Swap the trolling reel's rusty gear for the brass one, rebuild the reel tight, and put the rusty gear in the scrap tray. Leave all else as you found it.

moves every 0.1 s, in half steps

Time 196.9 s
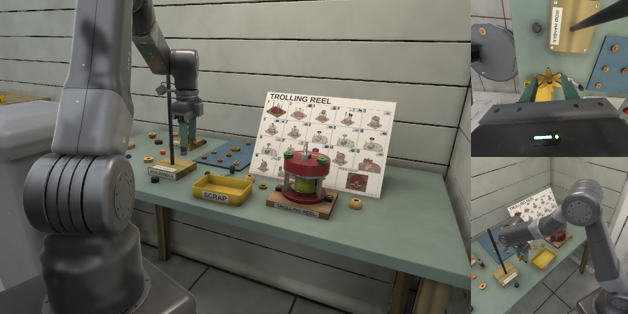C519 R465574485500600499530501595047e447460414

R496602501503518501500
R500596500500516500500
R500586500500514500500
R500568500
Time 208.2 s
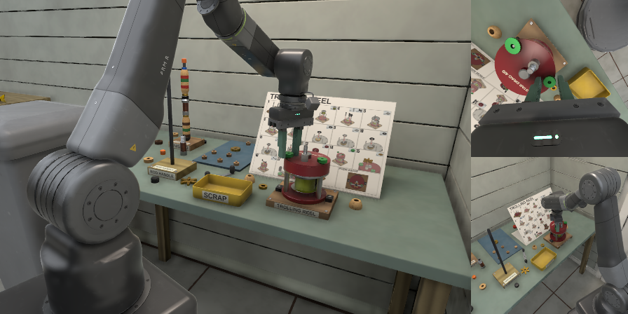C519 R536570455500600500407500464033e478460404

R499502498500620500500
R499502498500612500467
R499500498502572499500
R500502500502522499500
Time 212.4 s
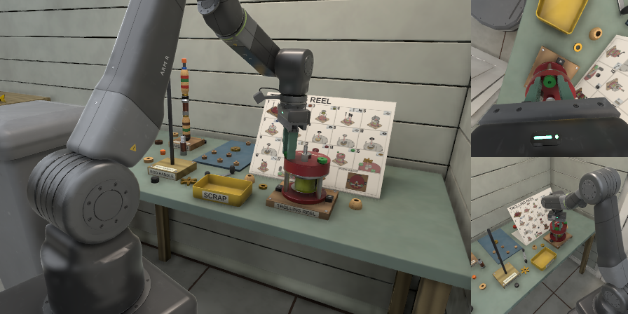C519 R536570455500600500498500600033e479460404

R498500501500618500500
R500502500500620500500
R499502498500620500500
R499502498500618500500
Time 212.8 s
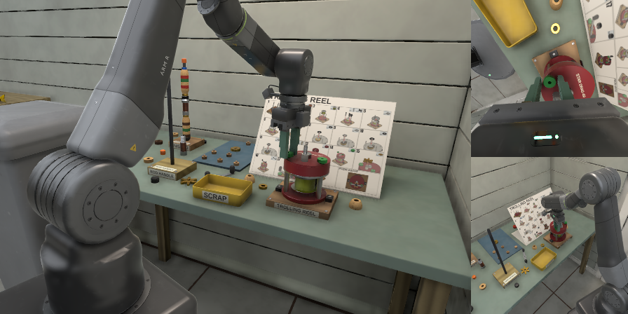C519 R536570455500600500570500572033e478460404

R500500500500618500500
R500502500500618500500
R499502498500618500500
R499502498500618500500
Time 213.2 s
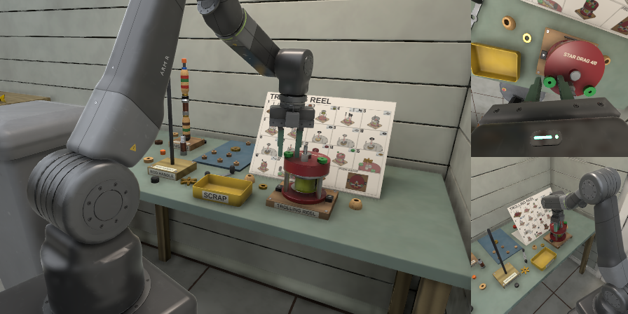C519 R536570455500600500598500480033e478460404

R500500500500620500500
R500500500500620500500
R499502498500618500500
R499502498500618500500
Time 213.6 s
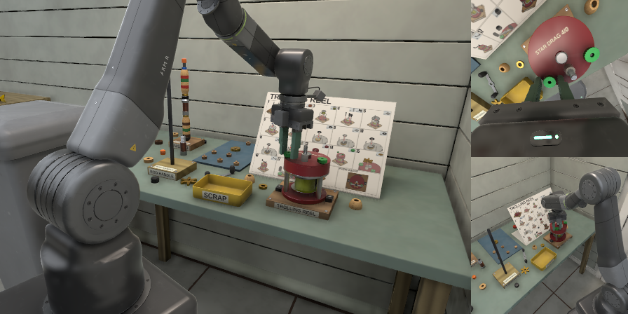C519 R536570455500600500546500411033e478460404

R499500498500618500500
R500500500500618500500
R500502500500620500500
R499502498500620500500
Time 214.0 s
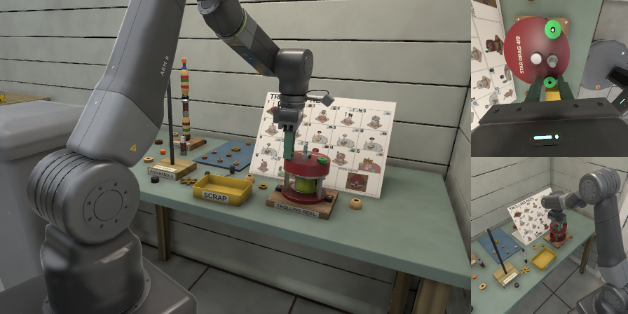C519 R536570455500600500459500409033e479460404

R499502498502618499500
R499500498502618499500
R500500500500618500500
R500502500500618500500
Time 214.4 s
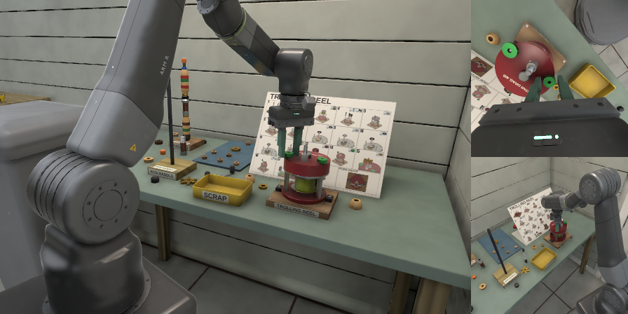C519 R536569455500600500407500464033e478460404

R500502500500620500500
R499502498500612500467
R499502498500572500500
R499502498500522500500
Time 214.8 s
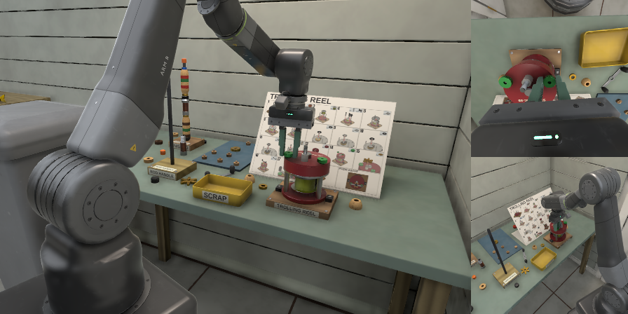C519 R536570455500600500408500538024e479460404

R499500498500458500500
R499500498500406500500
R499500498500384500500
R499500498500380500500
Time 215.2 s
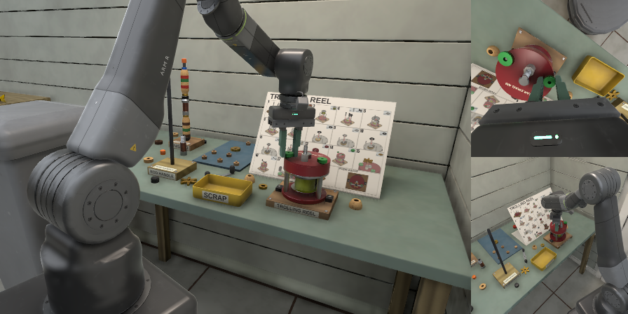C519 R536570455500600500402500483024e478460404

R499500498500380500500
R499500498500382500500
R499500498500382500500
R499500498500380500500
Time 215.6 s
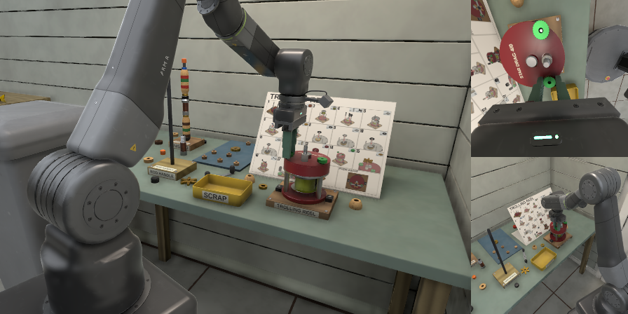C519 R536570455500600500462500407024e478460404

R499500498500380500500
R499500498500380500500
R499500498500380500500
R499500498500380500500
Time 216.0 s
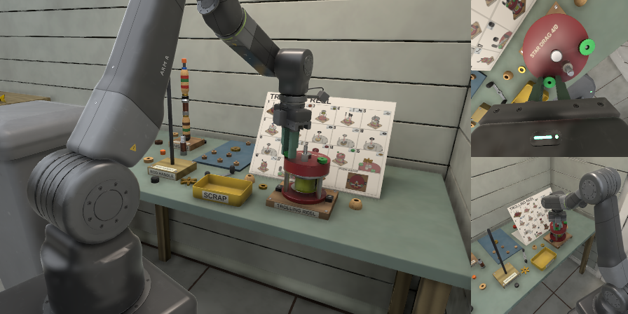C519 R536569455500600500549500413024e478460404

R499500498500382500500
R499500498500382500500
R499500498500380500500
R499500498500380500500
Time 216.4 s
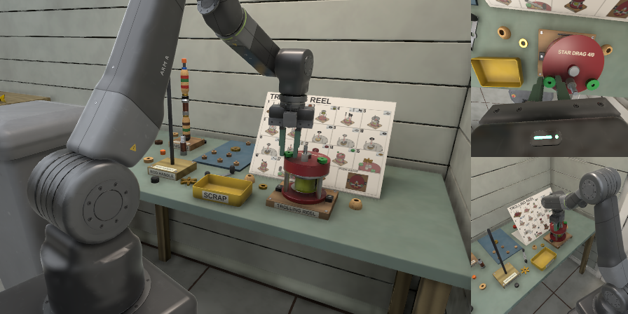C519 R536569455500600500599500484024e478460404

R499500498499380498500
R499500498499380498500
R499500498500382500500
R499500498500382500500
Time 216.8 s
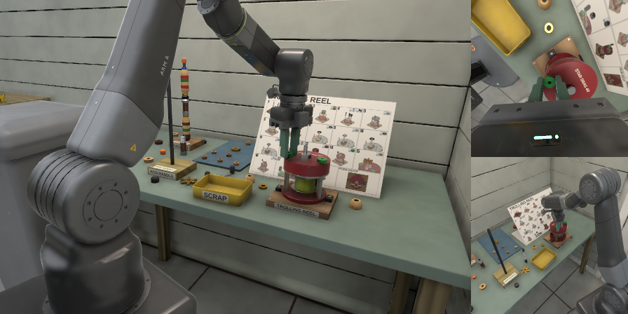C519 R536569455500600500581500558024e478460404

R499500498500380500500
R499500498500380500500
R499500498500380500500
R499500498500380500500
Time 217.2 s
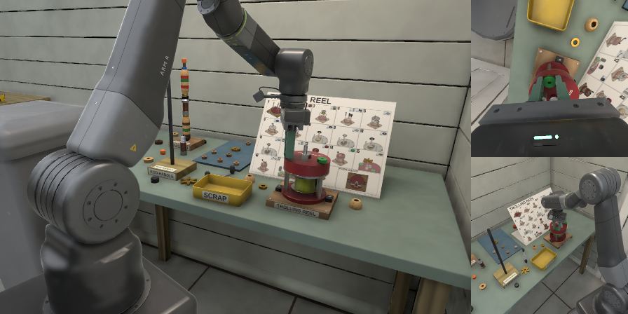C519 R536569455500600500493500600024e478460404

R499500498500382500500
R499500498500390500510
R499500498500430500509
R499500498500474500500
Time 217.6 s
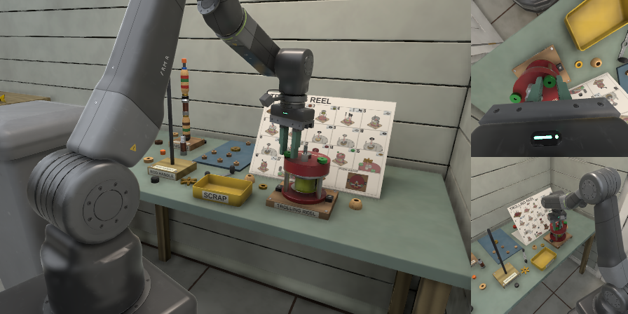C519 R536569455500600500435500576033e478460404

hold
hold
hold
R500502500500550500500
R500502500500600500500
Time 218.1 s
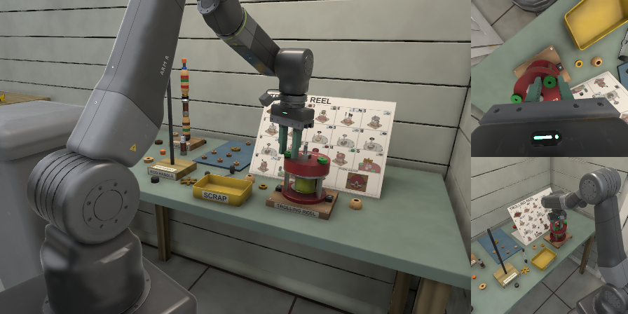C519 R536569455500600500438500578033e478460404

R500502500500618500500
R499500498500618500500
R499500498500618500500
R499502498499618498500
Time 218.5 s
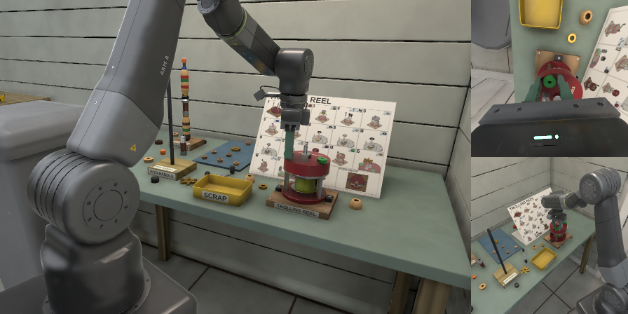C519 R536569455500600500531500595033e478460404

R500502500499620498500
R498502501500620500500
R500500500502618499500
R499502498500618500500
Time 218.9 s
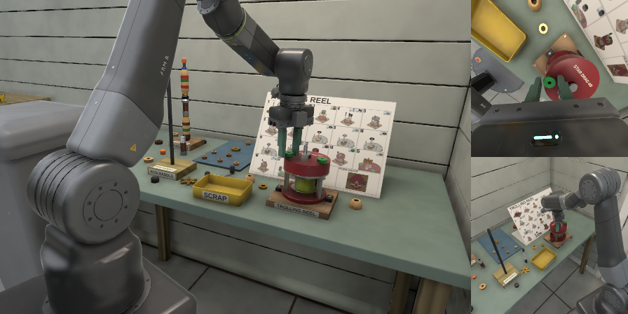C519 R536569455500600500589500545033e478460404

R499502498500618500500
R500502500500618500500
R499500498502620499500
R499500498502620499500
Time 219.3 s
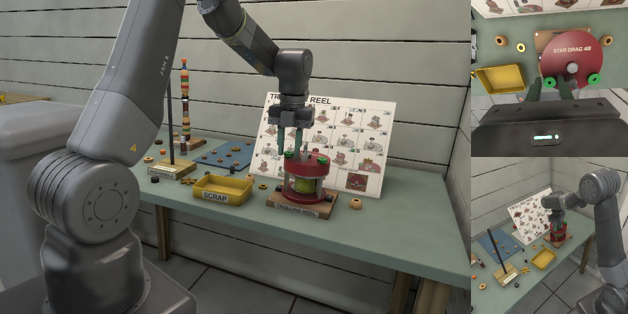C519 R536569455500600500586500449033e478460404

R499500498500618500500
R500502500501618502500
R500502500501618502500
R500502500500618500500
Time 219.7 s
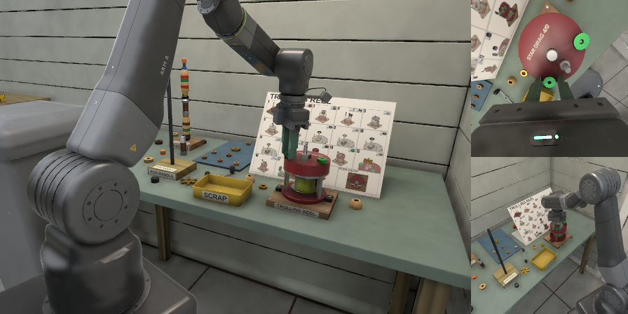C519 R536569455500600500514500401033e478460404

R499502498500620500500
R499502498500620500500
R499500498500618500500
R500500500500618500500
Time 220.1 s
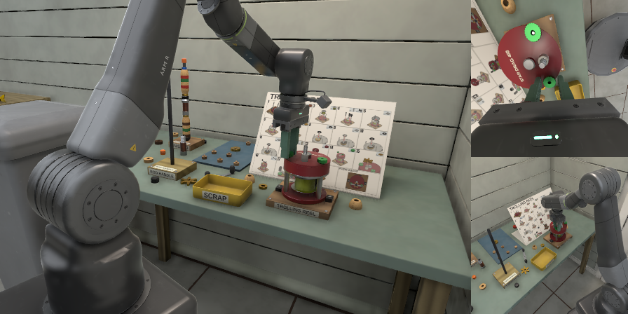C519 R536569455500600500432500427033e478460404

R500500500502618499500
R499502498502618499500
R497502499500618500500
R500502500500612500467
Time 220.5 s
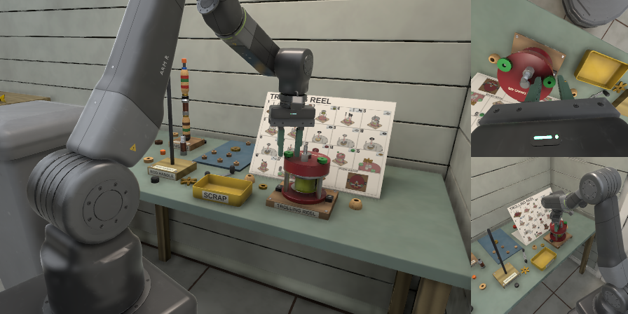C519 R536569455500600500400500507033e478460404

R500502500500572500500
R499500498500522500500
R499500498500458500500
R499502498500406500500
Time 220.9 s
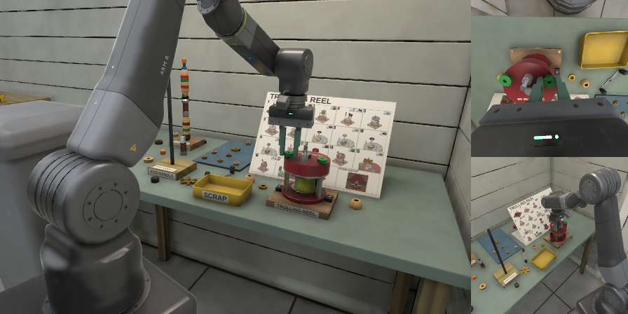C519 R536569455500600500403500525024e478460404

R499502498500384500500
R499502498500382500500
R499502498500382500500
R499502498500380500500
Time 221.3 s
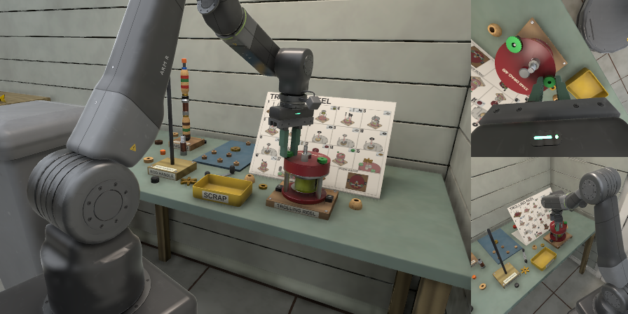C519 R536569455500600500413500451024e478460404

R499502498500380500500
R500502500500380500500
R500502500500380500500
R500502500500382500500
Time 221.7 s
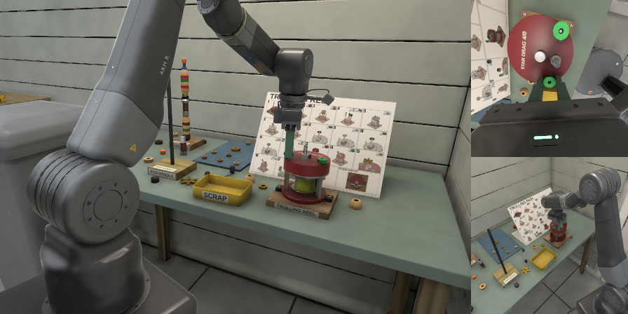C519 R536569455500600500495500400024e478460404

R500502500500382500500
R500502500500380500500
R500502500500380500500
R500502500500380500500
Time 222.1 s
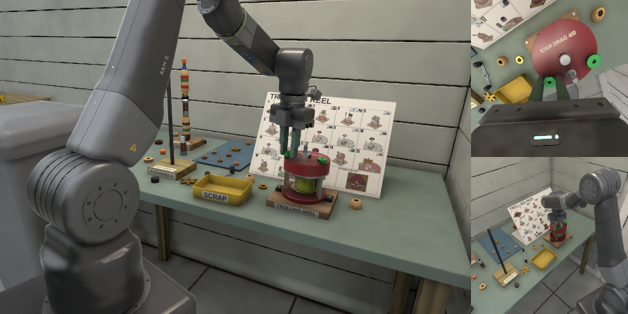C519 R536569455500600500575500434024e478460404

R500502500500380500500
R500502500500382500500
R500502500500382500500
R500502500500380500500
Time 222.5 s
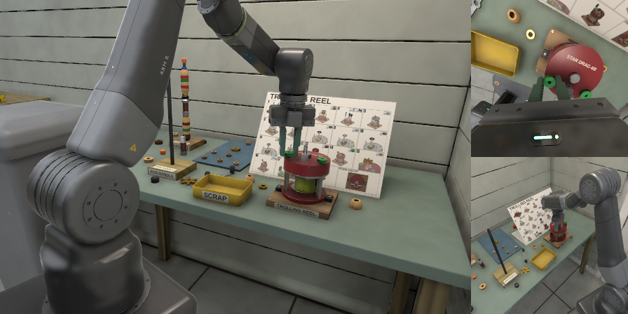C519 R536569455500600500599500517024e478460404

R500502500500380500500
R500502500500380500500
R500502500500380500500
R500500500500380500500
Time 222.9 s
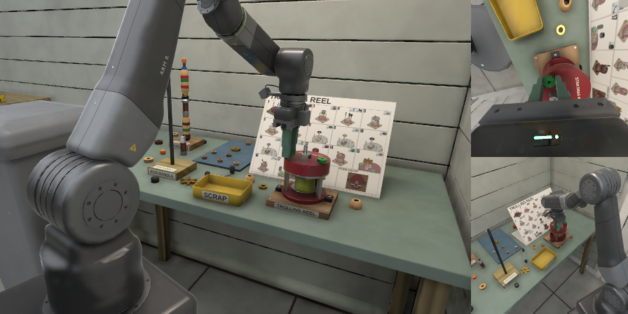C519 R536569455500600500557500582024e478460404

R499500498500382500500
R499498498500382500500
R499496498500380500500
R499496498500388500500
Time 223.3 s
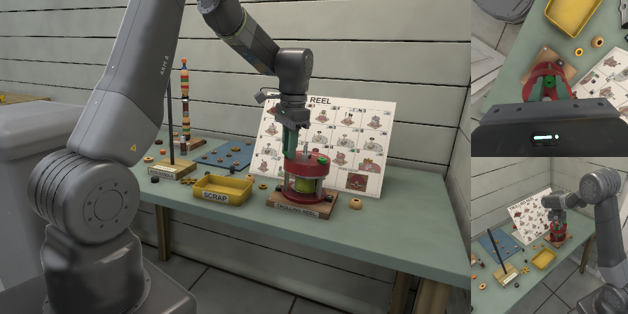C519 R536569455500600500461500592024e478460403

R499494498500430500500
hold
R499496498500496500500
hold
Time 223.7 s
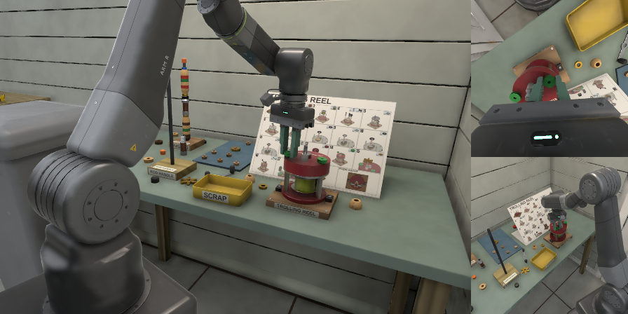C519 R536569455500600500435500576024e478460403

hold
R499496498500500500510
R499496498500500500509
hold
R499496498
R499502498500508500500
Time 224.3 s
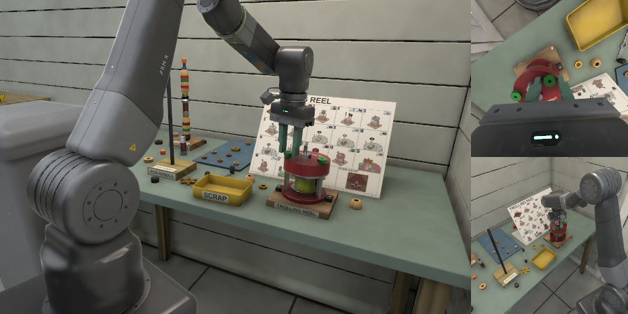C519 R536568455500600500434500576033e478460403

R497504499500550500500
R497502499500594500500
R500502500500614500500
R500502500500618500500
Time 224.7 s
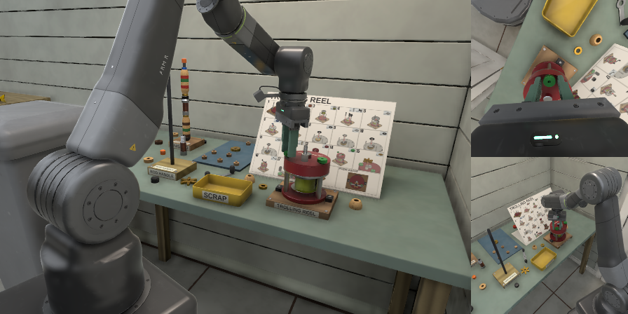C519 R536568455500600500487500599033e478460403

R499504498500620500500
R499502498500620500500
R499502498500618500500
R500502500500618500500
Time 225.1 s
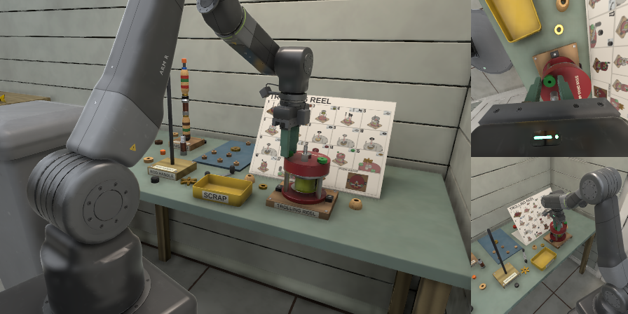C519 R536568455500600500569500572033e478460403

R500502500500618500500
R499502498500618500500
R499502498500620500500
R499500498500620500500
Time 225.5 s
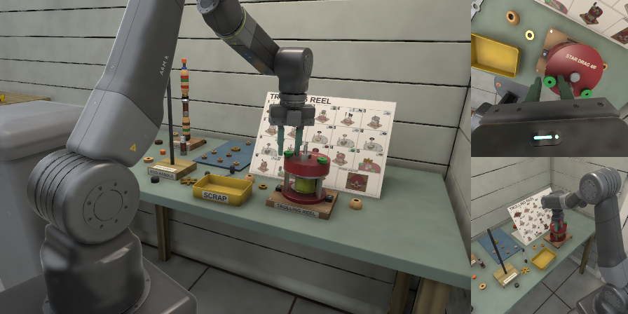C519 R536569455500600500600500502033e478460403

R500502500500618500500
R500502500502618499500
R499502498502618499500
R499500498500618500500
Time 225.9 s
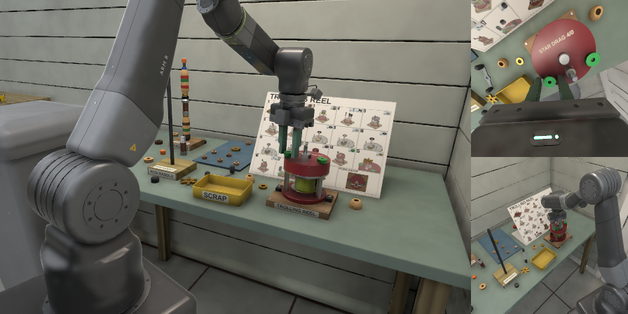C519 R536569455501600500556500417033e478460403

R500502500500620500500
R500502500500620500500
R499502498500618500500
R499502498502618499500
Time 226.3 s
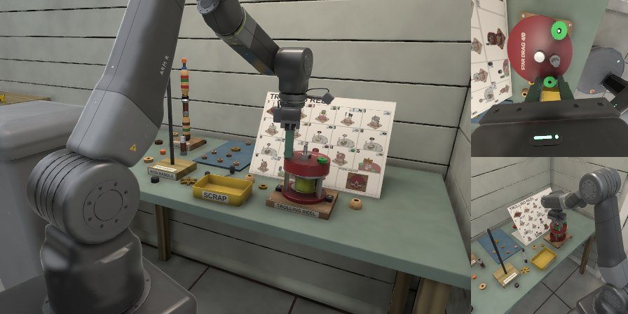C519 R536569455500600500481500402033e478460404

R499502498502618499500
R499502498500618500500
R500502500500620500500
R500502500502620499500
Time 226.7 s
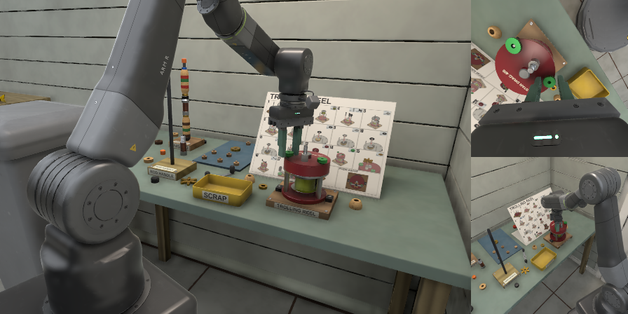C519 R536569455500600499407500464033e478460404

R499502498502618499500
R499502498500610500467
R500500500500572500500
R500500500500522500500
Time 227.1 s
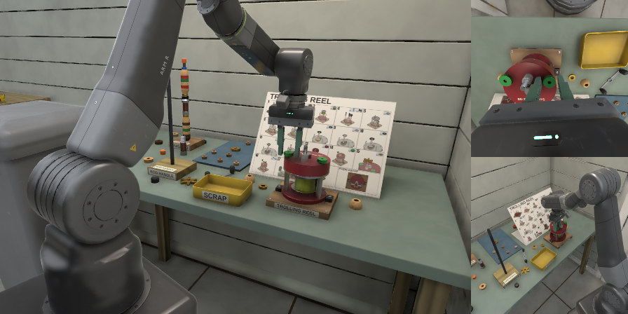C519 R536569455500600500407500537033e478460404

R499500498500458500500
R499502498500406500500
R499502498500384500500
R499502498500382500500
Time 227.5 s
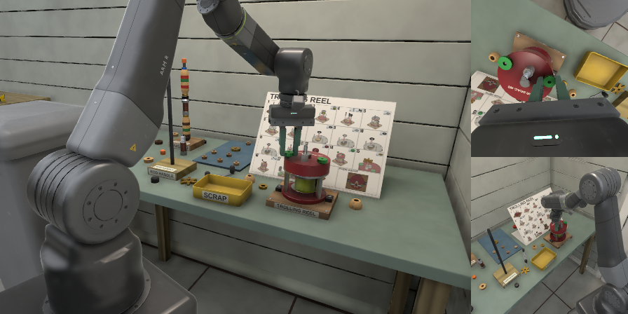C519 R536569455500600500402500482024e478460404

R499502498500382500500
R499502498500380500500
R499502498500380500500
R500502500500380500500
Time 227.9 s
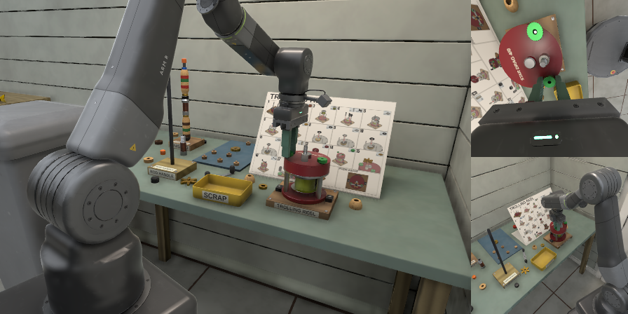C519 R536569455500600500443500418024e478460403

R500502500500380500500
R500502500500382500500
R500502500500382500500
R500502500500380500500
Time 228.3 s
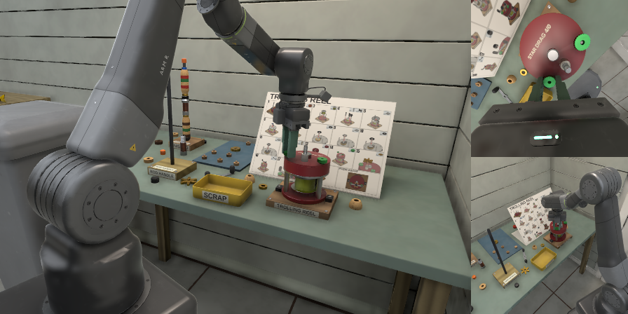C519 R536569455500600500528500404024e478460403

R500502500499380498500
R500502500499380498500
R500502500500380500500
R500502500500380500500
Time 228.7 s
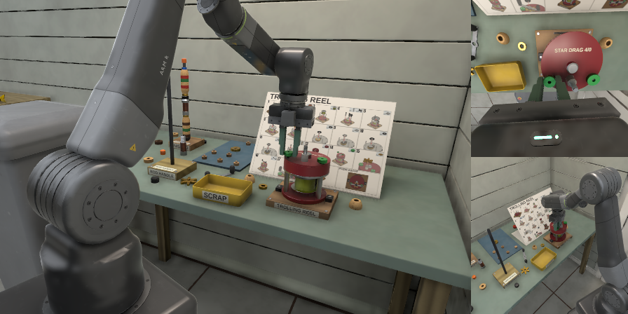C519 R536569455500600500596500473024e478460403

R500502500499382498500
R500502500499382498500
R499502498500380500500
R499502498500380500500
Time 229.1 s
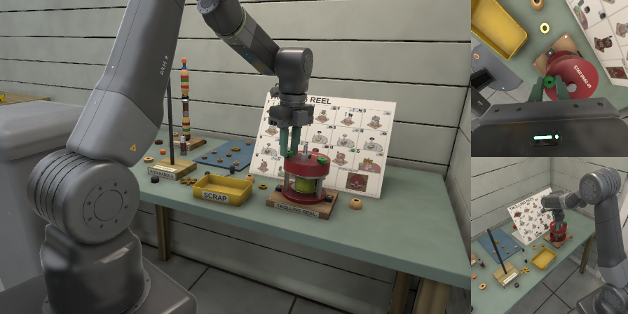C519 R536569455500600500581500559024e478460404

R499502498500380500500
R499502498500380500500
R500500500500382500500
R500498500500382500500
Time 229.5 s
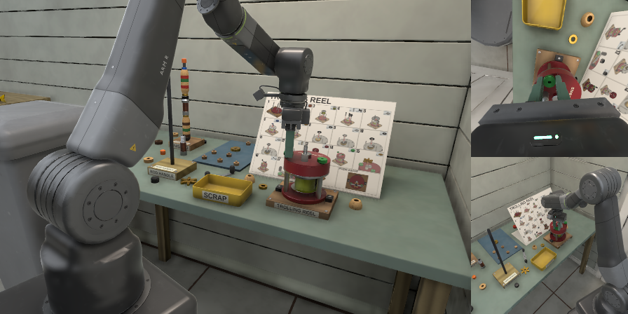C519 R536569455500600500505500600024e478460403

R499498498500380500500
R499498498500388500500
R499498498500430500500
hold
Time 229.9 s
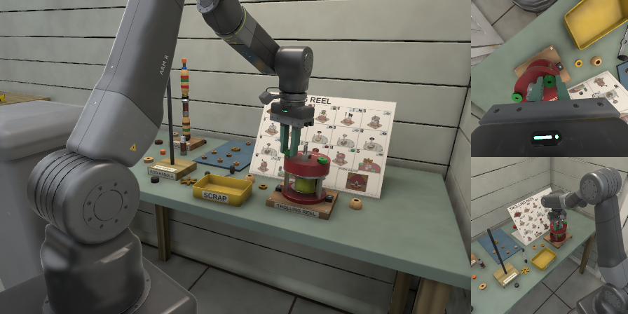C519 R536568455500600500438500578024e478460403

hold
R500502500
R500500500
R499490498
R499478498
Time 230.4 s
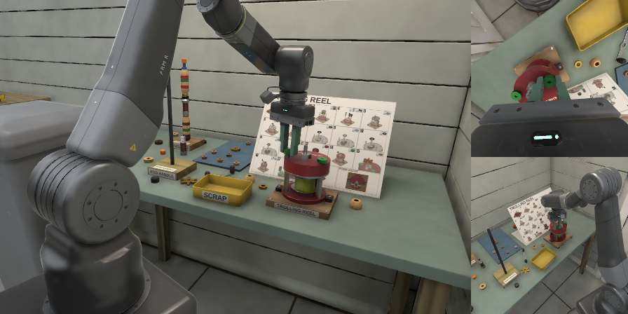C519 R536568455500600500435500576024e478460403

R500462500
R500452500
R499458498500504500500
R500474493500512500500
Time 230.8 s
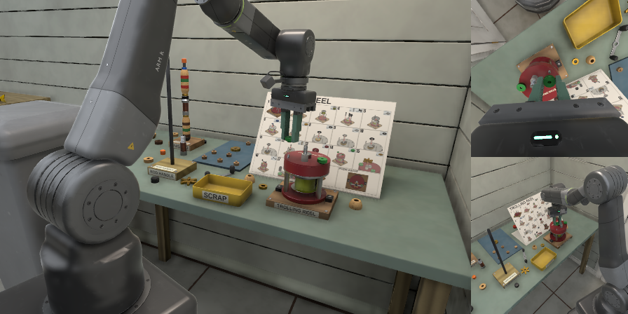C519 R536558455500600500436500577024e475457400

R509486477500532500500
R520494458500552500500
R530506434500568500500
R536516418500582500500
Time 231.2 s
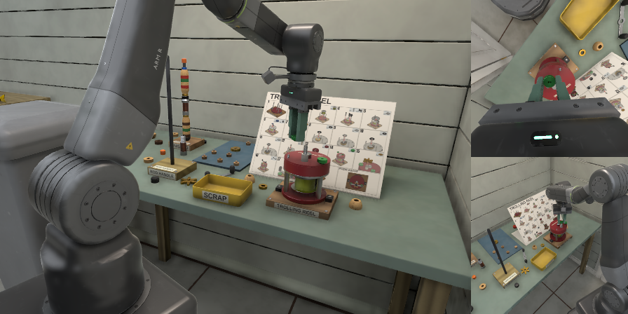C519 R540556446500600500467500594024e476456395

R538528414500592500500
R538542417499596498500
R533562427499602498500
R526580442500606500500
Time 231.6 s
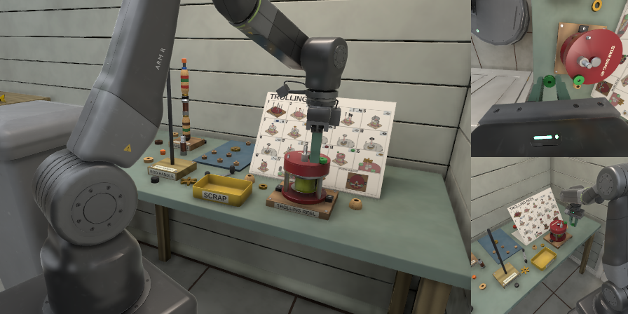C519 R548565429500600500538500592024e481456391

R518592459500606500500
R513598472500602500500
R508596483499592498500
R502590489500580500500
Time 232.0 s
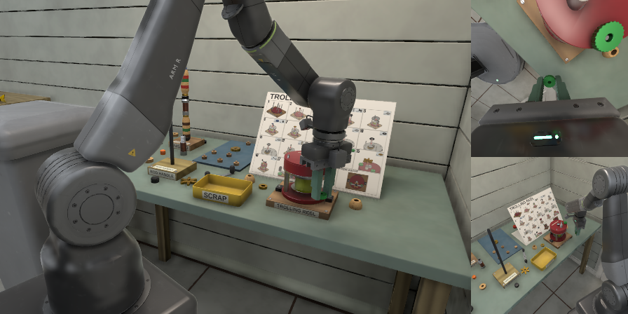C519 R552583422500600500588500548024e492462395

R499570496500562500500
R499552498500542500500
R500542500500522500500
R499538498
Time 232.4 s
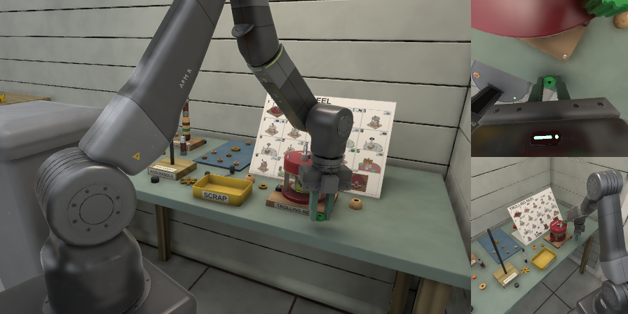C519 R552599421500600500600500508024e498468400

R499530498
R499520498500498500510
R500510500500500500509
hold
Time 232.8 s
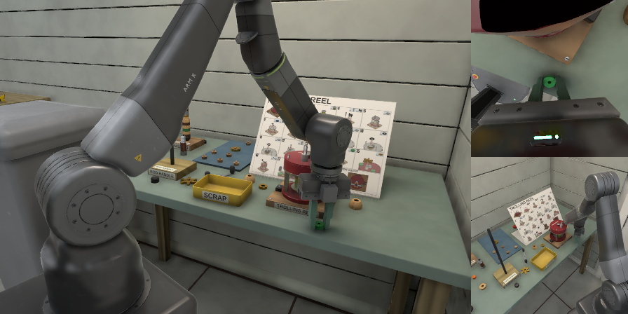C519 R552603421500600500600500508024e501470402

hold
hold
hold
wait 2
R499490498
